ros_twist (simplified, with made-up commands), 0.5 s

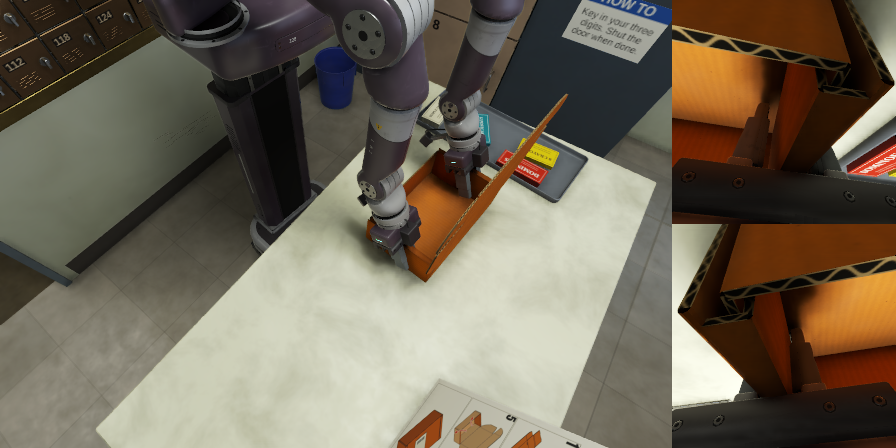R 473 -123 824, 42 1 -91, -2 100 0, 17. L 469 130 825, 43 0 -90, -2 100 0, 31. Base. Camera 591 -453 1519, -36 36 -86, 73 69 -1

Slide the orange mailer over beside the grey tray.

right_twist: {linear: {x: 0.000, y: 0.000, z: 0.000}, angular: {x: 0.00, y: 0.00, z: 0.00}}
right_gripper: {position: 0.010}
left_twist: {linear: {x: -0.003, y: 0.000, z: 0.051}, angular: {x: 0.00, y: -0.03, z: 0.00}}
left_gripper: {position: 0.035}
cmd_vel: {linear: {x: 0.000, y: 0.000}, angular: {z: 0.000}}
